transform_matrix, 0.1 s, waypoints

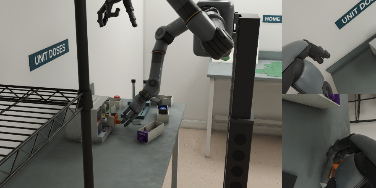R 453 78 43, 66 1 -75, -2 100 1, 72, tips 17 3 124, 28 91 125, 6 91 124, -13 40 67. L 375 487 589, 0 0 -100, -100 0 0, 96, tips 17 13 122, 29 -106 123, 6 -107 125, -13 -40 67. Base. Camera 8 1807 771, 20 -93 -31, -98 -21 0
right matrix: -0.747 -0.016 0.665 0.453 -0.009 1.000 0.015 0.078 -0.665 0.005 -0.747 0.043; gripper: 0.072; thumb: 0.017 0.003 0.124; index: 0.028 0.091 0.125; middle: 0.006 0.091 0.124; ring: -0.013 0.040 0.067
left matrix: 0.000 -1.000 0.000 0.375 -1.000 0.000 0.000 0.487 0.000 0.000 -1.000 0.589; gripper: 0.096; thumb: 0.017 0.013 0.122; index: 0.029 -0.106 0.123; middle: 0.006 -0.107 0.125; ring: -0.013 -0.040 0.067
base: 0.000 0.000 0.000

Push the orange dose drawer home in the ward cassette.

right matrix: -0.743 -0.016 0.669 0.454 -0.004 1.000 0.019 0.078 -0.669 0.012 -0.743 0.043; middle: 0.006 0.092 0.124; ring: -0.013 0.041 0.066
left matrix: -0.001 -1.000 0.001 0.375 -1.000 0.001 0.000 0.487 0.000 -0.001 -1.000 0.589
